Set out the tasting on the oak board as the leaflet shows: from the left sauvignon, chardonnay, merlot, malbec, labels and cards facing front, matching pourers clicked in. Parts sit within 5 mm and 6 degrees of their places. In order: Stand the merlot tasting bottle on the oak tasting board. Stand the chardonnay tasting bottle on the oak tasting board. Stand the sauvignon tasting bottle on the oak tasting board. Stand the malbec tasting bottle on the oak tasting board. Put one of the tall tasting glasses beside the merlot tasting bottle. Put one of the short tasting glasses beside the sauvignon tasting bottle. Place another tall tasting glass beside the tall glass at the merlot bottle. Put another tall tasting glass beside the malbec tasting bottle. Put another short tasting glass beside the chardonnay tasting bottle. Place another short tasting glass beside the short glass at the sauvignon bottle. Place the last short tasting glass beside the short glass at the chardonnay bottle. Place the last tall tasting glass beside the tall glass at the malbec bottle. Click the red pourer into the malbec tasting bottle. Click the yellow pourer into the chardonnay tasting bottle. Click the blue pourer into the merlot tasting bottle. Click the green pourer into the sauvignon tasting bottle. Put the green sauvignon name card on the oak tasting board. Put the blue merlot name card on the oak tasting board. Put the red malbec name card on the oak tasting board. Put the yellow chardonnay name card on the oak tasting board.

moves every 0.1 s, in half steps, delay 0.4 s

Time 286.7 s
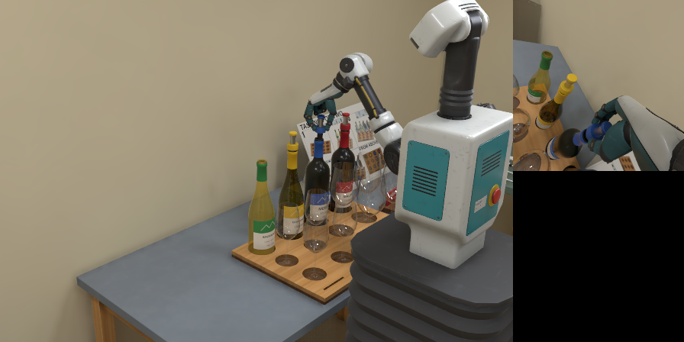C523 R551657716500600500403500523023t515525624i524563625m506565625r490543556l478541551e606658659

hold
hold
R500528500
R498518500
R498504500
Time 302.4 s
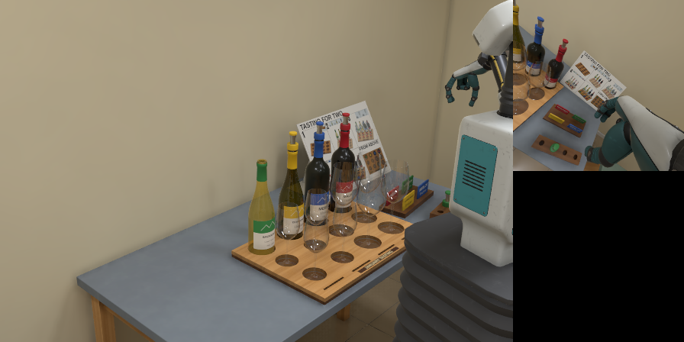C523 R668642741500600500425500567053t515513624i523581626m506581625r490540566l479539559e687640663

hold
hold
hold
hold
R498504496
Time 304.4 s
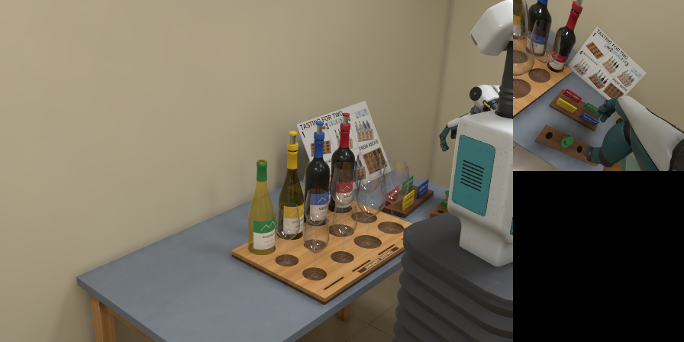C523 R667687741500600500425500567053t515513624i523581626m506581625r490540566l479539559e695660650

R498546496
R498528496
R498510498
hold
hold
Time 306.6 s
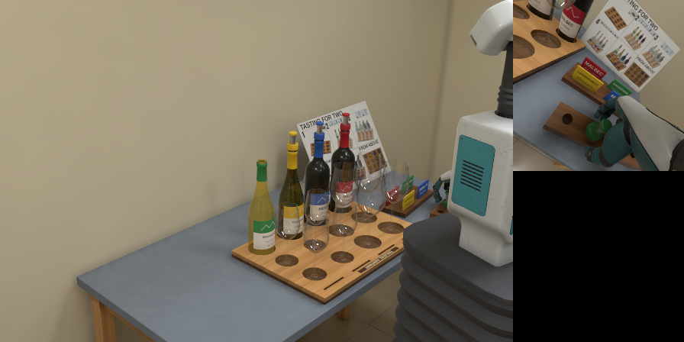C523 R667732741500600500425500567053t515513624i523581626m506581625r490540566l479539559e684667649

hold
Rt500505500i500495500m500495500
hold
Rt500505500i500495500m500495500
Rt500504500i500494500m500495500
Rt500504500i500494500m500495500
Rt500504500i500494500m500495500
Rt500504500i500494500m500495500
Rt500504500i500494500m500495500
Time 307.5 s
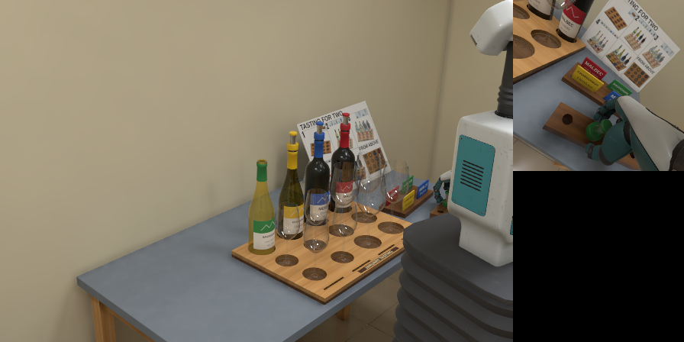C523 R667732741500600500425500567043t515517624i523576626m506576625r490540566l479539559e683667649

Rt500504500i500494500m500495500
Rt500504500i500498500m501495500
Rt500499500m501495500
Rt501514496i499491497m500494497r500500499l500501499
Rt503529491i498483495m499488494r500500497l500500498
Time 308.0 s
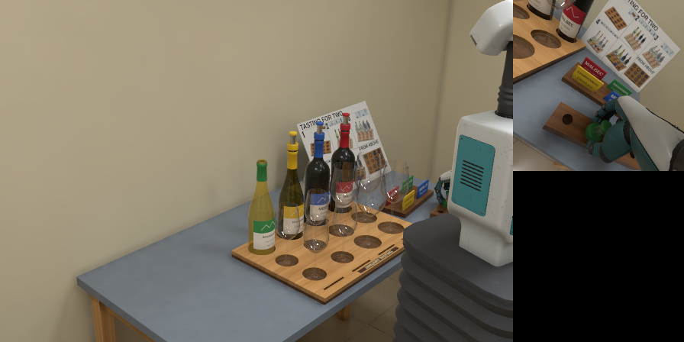C523 R667732741500600500425500567029t515523624i524567626m506568625r490540566l479539559e683667649

Rt503530490i498484495m499487494l501500497
Ri498484495r500500497l501501497
Rt503529490r500500497l501501497
R498492496t503529490i497483494m499486494r500500497
R498486496t503530489r500500497l500500498
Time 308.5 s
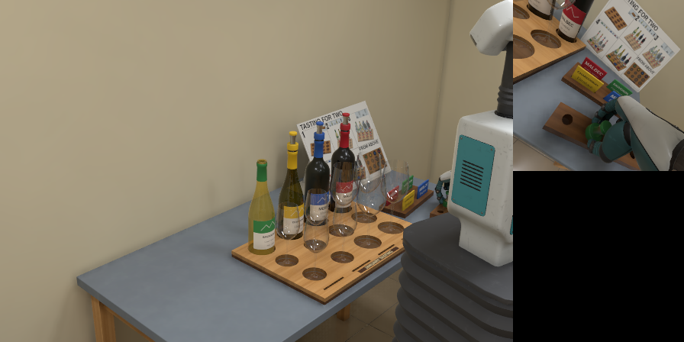C523 R667732741500600500425500567025t515525624i524565626m506565625r490540564l479539558e683667649

R496474496t503531489r500501497l500500498
R492464495500498500500i497482494m500485494l500500498
R486448495500496500500t503532488r500501498l500501498
R477432492500494500500t504533487i497481493m500485493r500501498
R467416488500492500500t504534487m500484493
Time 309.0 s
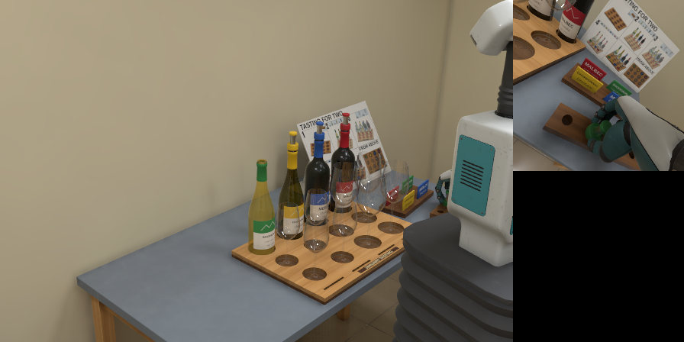C523 R667731741500600500425500567024t515525624i524565626m505565625r490540560l479540554e684667648

R457408485500490500500i496481493r499501499l500501499
R451400485500488500500t505538484i495479492m499482492r499501499
R449400485500486500500t505539483m499481491
R449402485500486500500r500501499
R449404485498486500500i497478491
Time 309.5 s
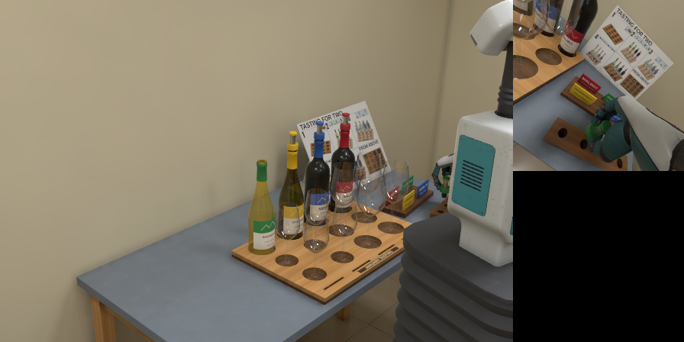C523 R662716740500600500422500563024t515525624i525564626m506565625r490541557l478541552e687668647

R447402484498486502500
R445402484500486502500
R444402482500486500500t504533487i498482493m498485493r500501499
R444402482500486500500t504528490i498484494m498487494
R445404484500486500500r500501500
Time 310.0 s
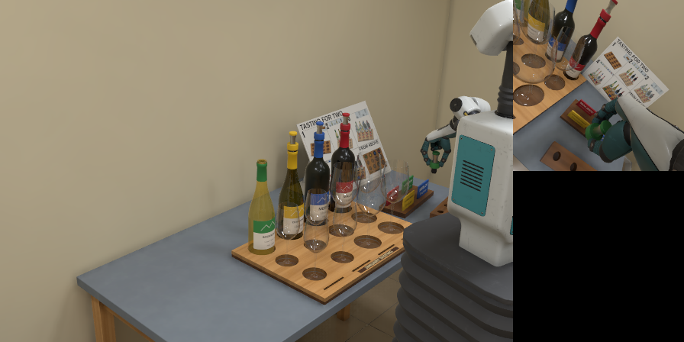C523 R649692737501600500415500553024t515525624i523565626m507565625r490543556l478542551e684666650

R445404484500486500500t504529490
R443404484500486500500
R446404482498486500500t503530489i497483494m500487494
R446404482498486500500t503531489i497482494m500486494
R446406482500486500500t503532488
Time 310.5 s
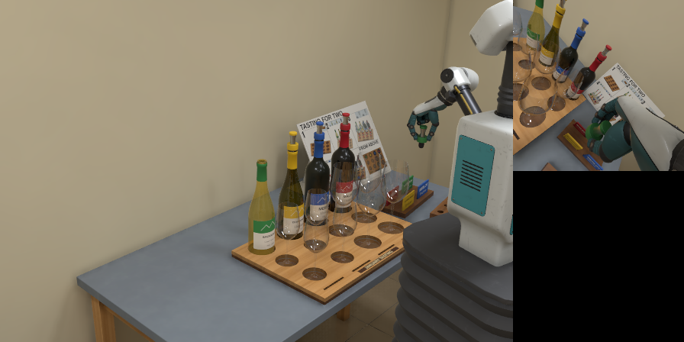C523 R635668733500600501410500543024t516525624i524565625m505565625r490543556l478542551e673658656

R449414485500488500500
R457426485500490500500t503533487i498481493m500485493
R469446489500492500500i498480493
R481464492500494500500t503534487i497480493
R490478495t503535486m500484493
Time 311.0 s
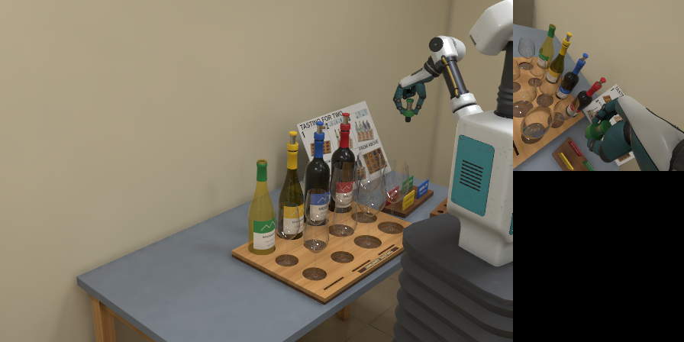C523 R621645730500600500405500531024t516525624i523565626m505565625r490543556l478542551e658645662

R496488496
R498494496502500500500t503536485i497479492m500483492
Rt503537484
Rt503538484
Rt504539483i495479492m498482491
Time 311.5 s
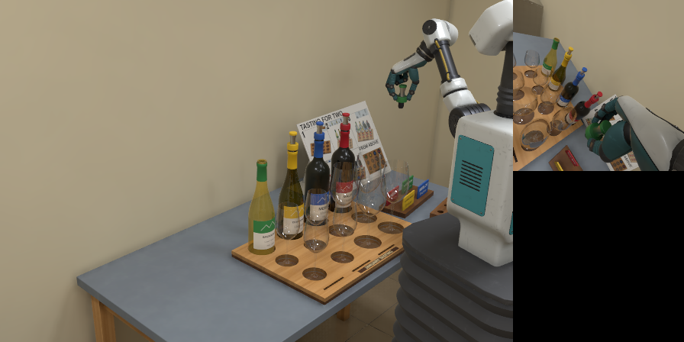C523 R615635728500600499403500526024t516525624i524565626m506565625r490543556l478542551e650635664

B500504507
B500510520
B500516534
B499522547
R493496493 B499528558
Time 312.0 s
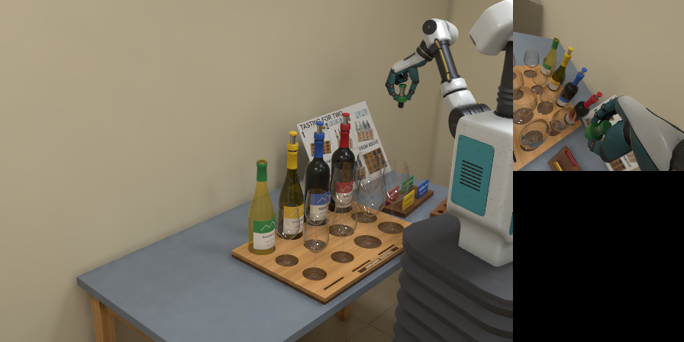C523 R615635728500600500403500526024t515526624i525564626m506565625r490543556l478542551e650635664

B499532566
B498534570
B498535572
B498533570
B498532568
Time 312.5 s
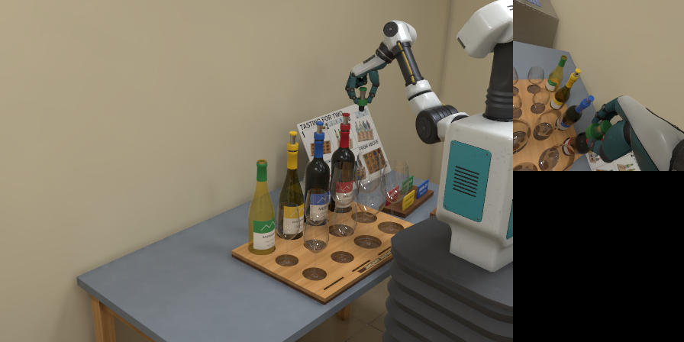C523 R577635717500600500400500509024t515526624i523565626m504565625r490543556l478542551e626635660

B499528559
B499524549
B499518537
B500511524
hold
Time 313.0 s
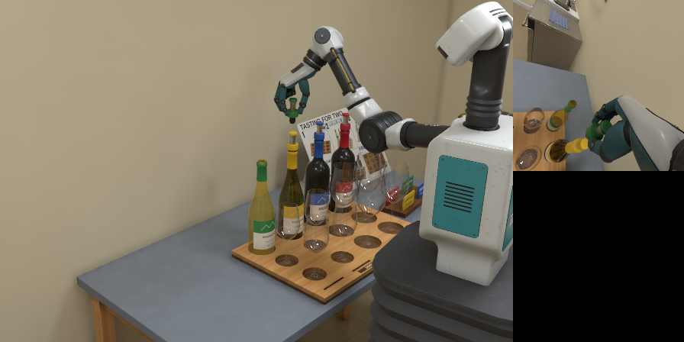C523 R524635686500600500401500483024t515526624i523565626m504565625r490543556l478542551e586635644

hold
hold
hold
hold
hold
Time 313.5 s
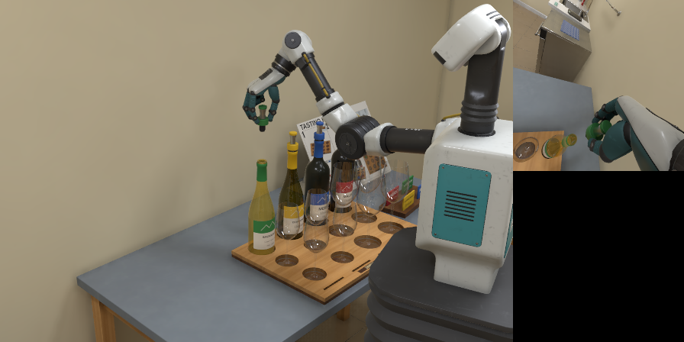C523 R506635671500600501404500473024t515526624i523565626m504565625r490543556l478542551e569635633

hold
hold
hold
hold
Rt503538483i497477491m501482492
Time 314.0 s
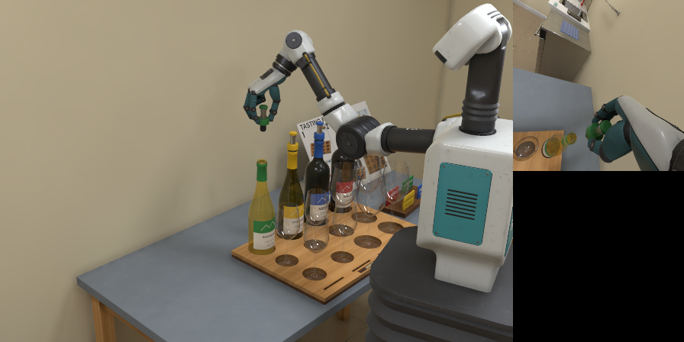C523 R506635671500600500404500473024t515526624i523565626m504565625r490543556l478542551e569635633

hold
R499504492
R499514488
R499536488
R499554488
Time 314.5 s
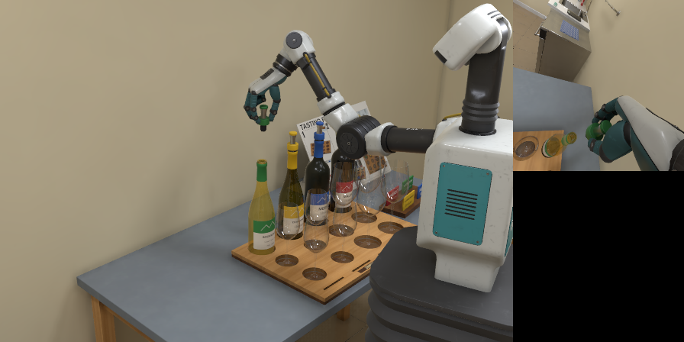C523 R507635672500600500404500474024t515526624i524564626m505565625r490543556l478542551e569635633

R499568492
R501566494
R502550496
R502528496
R500510496
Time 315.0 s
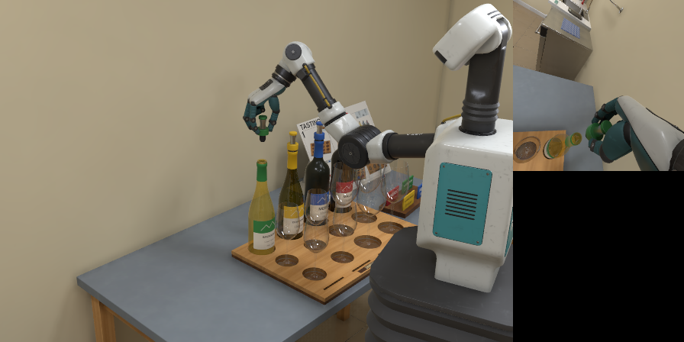C523 R506644670500600500404500474024t514526624i524564626m505565625r490543556l478542551e570641632

Rt506538483
R500498496
hold
hold
hold
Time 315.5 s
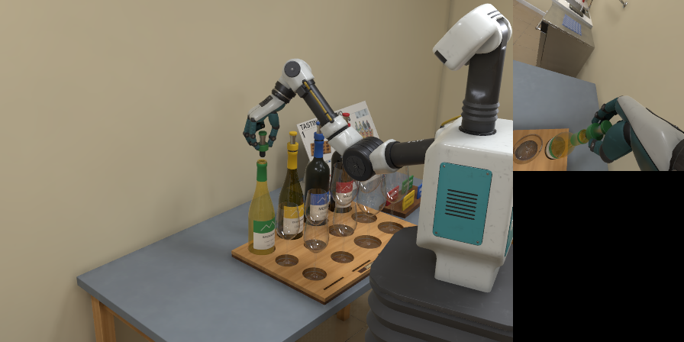C523 R506653669500600500404500474024t514526624i524564626m505565625r490543556l478542551e573649631

R500498496
R500502496
R500510496
R500516496
R500518496
R500518496
R500518496
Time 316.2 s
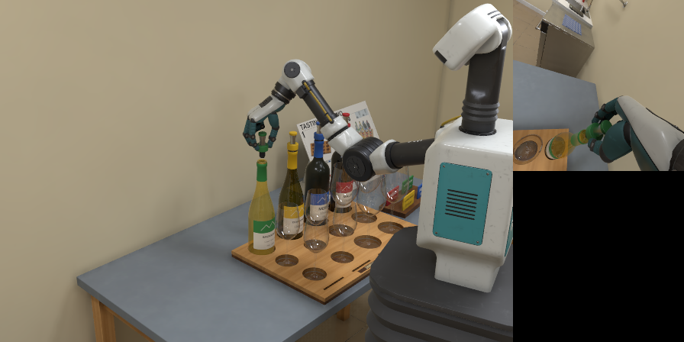C523 R506654669500600500404500474024t515526624i524564626m505565625r490543556l478542551e574649631

R500518498
R502512498
R502508498
hold
hold
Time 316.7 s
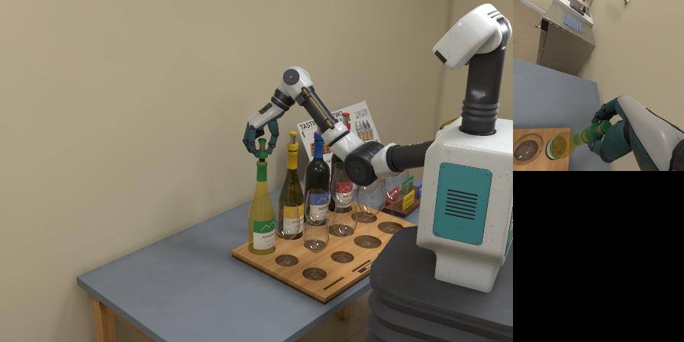C523 R506659669500600500404500473024t515526624i524564626m505565625r490543556l478542551e575652630

hold
R500504496
R500512496
R500516496
R500522496
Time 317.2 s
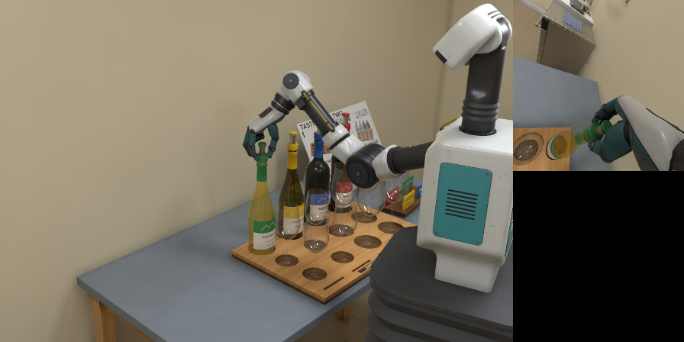C523 R506662670500600500404500473024t515526624i524564626m505565625r490543556l478542551e576654630

hold
hold
R502512496i497479492
R502502496
R500496496
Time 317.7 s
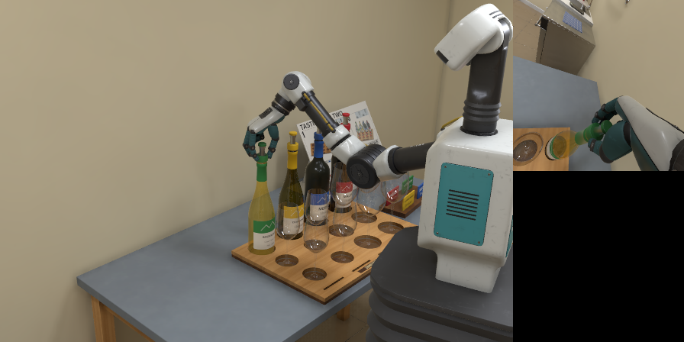C523 R506662670499600501404499474024t515526624i524564626m505565625r490543556l478542551e576654630

R500490496
hold
R503490494
hold
hold
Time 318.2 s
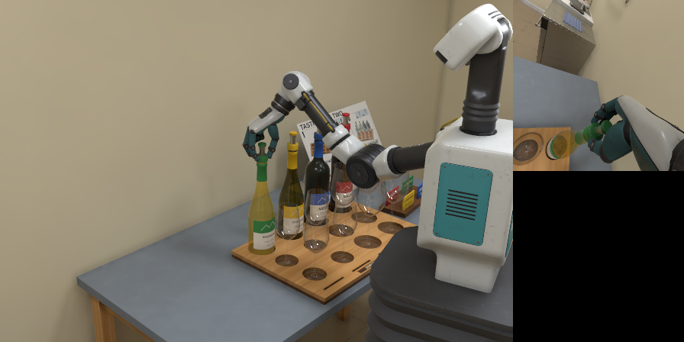C523 R506662670500600500404500474023t515526624i526564626m505565625r490543556l478542551e575654630

hold
Rt502521494i497489497m500490496
Rt500499500i500499500m500499500
Rt500498500i500502500m500502500
Rt500496500i500504500m500504500
Rt500492499i500512499m500510499r500499502l500499501
Rt500489500i499514499m500514499r500498505l500499503
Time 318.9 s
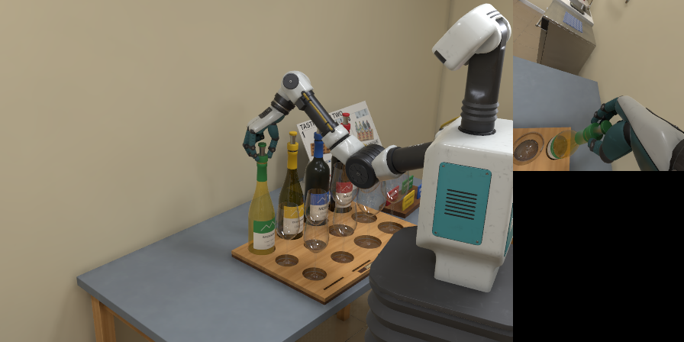C523 R506662670500600500404500474024t515526624i526564626m506565625r490543556l478542551e576654630

R500498498t500493500i499510500m501509500r500499504l500499503
Rr500498506l501498505
Rt500501500i499500500r500499505l500500503
Rm500499500l500500503
R502492496r500500502l500500502
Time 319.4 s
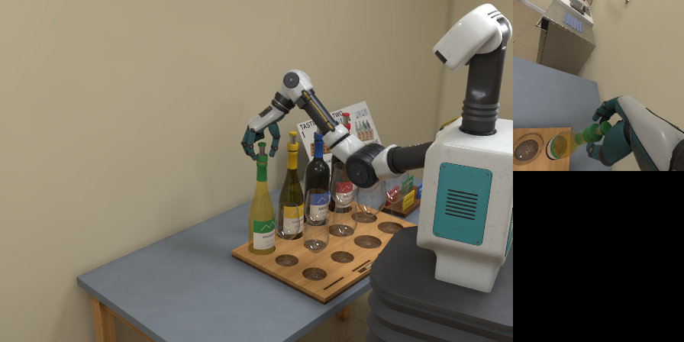C523 R506661669500600500404500474043t515517624i525575625m506575625r490542558l478541552e575653630

R502482496r500500502
R502464496
R502444498l501500501
R510434501496504500500
R523432508490510499500
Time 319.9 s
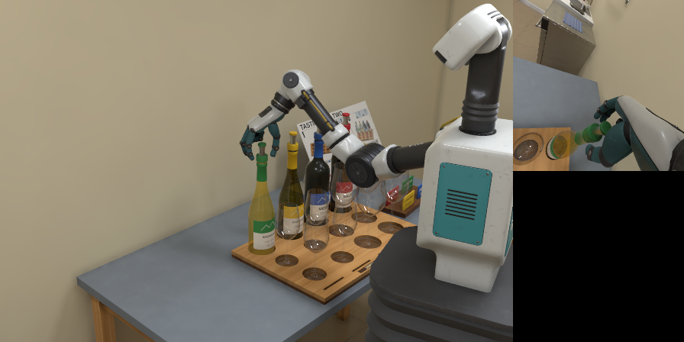C523 R506661670500600500404500473049t515515624i524578625m506579625r490541565l478540557e575653630

R541444516484518498500l500500501
R554458524480524498500
R562474527476528497500
R566482527474528499500
R566490527474528501500
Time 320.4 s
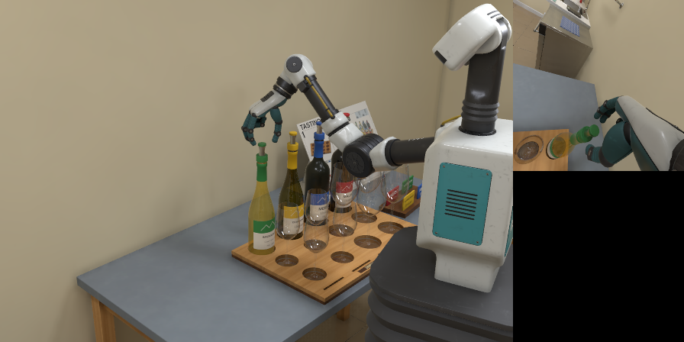C523 R508649670500600497403500476048t515515624i524578625m506579625r490541566l479540559e574646633

R564494527476528503500
R566498527476528503500
R566498527475528505500
R568498527475528507500
R568498527475528507500
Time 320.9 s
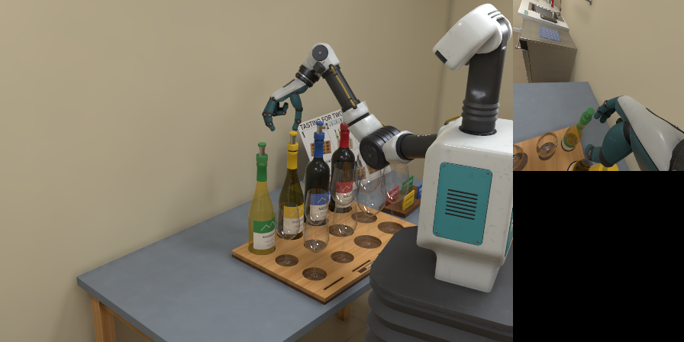C523 R523642677498597477400498500048t515515624i524578625m506579625r490541566l479539560e588646643

R562498525477524508500
R552498520481522508500
R539498512487516507500
R527496507491512505500
R514496501494506501500
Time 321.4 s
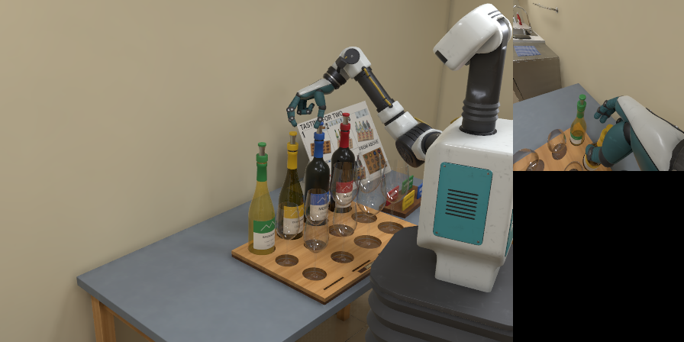C523 R539643684485590459403496525048t515515624i524578625m506579625r490541566l479539560e615647652

hold
R500498498
hold
hold
hold
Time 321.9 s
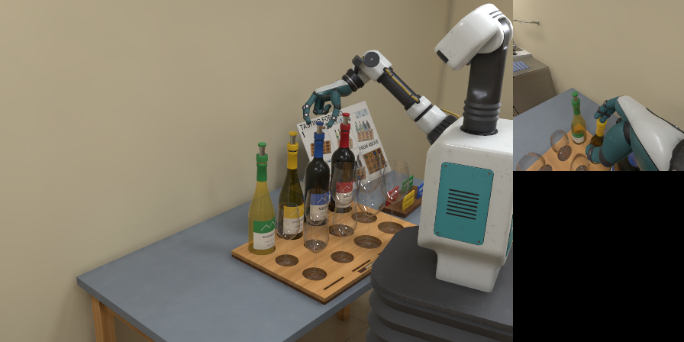C523 R548642687475584452408495538048t515515624i524578625m506579625r490541566l479539560e634642653

B500497499
B501492497
B501487495
B501481493
B501476491
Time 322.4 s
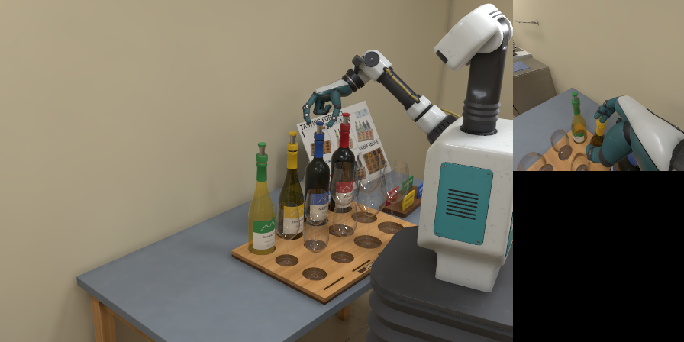C523 R548643687475584451408495538048t515515624i524578625m506579625r490541566l479539560e633642653

B502470488
B502466486
B502462485
B502459484
B502455483
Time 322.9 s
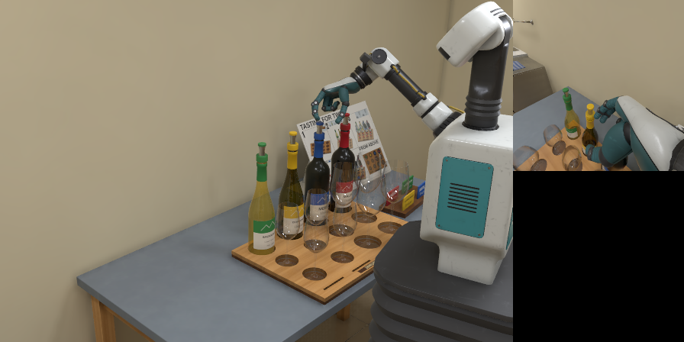C523 R556643698474584452409495541048t515515624i524578625m506579625r490541566l479539560e640642660

B502453482
B502452481
B502449480
B502449480
B502448480
